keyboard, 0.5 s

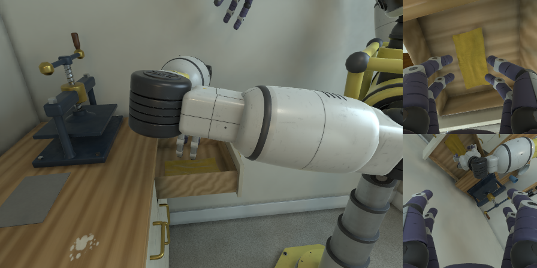R 87 -11 1030, -56 82 -9, -41 -36 -84, 202, tips 29 -117 235, 29 116 235, -29 116 235, -29 -116 235. L -63 545 918, -16 99 2, 12 0 99, 94, tips 30 60 234, 29 -60 234, -29 -60 235, -29 60 234. Camera 1350, -1 46 89, 100 1 0

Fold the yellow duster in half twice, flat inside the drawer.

L> d3 f13 w2 k1 e16 l1 x46 thumb 0 -19 0 index 0 18 0 middle 0 19 0 ring 0 -18 0
